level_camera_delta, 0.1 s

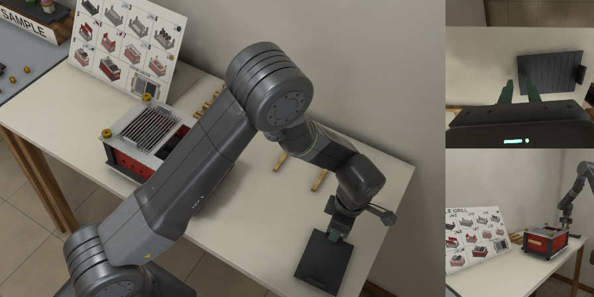R 296 942 500, -1 100 0, -46 0 -89, 28. Base. Camera 984, 1 78 63, 100 -2 0

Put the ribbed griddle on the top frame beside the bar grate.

R499515500500500500500 B500500500
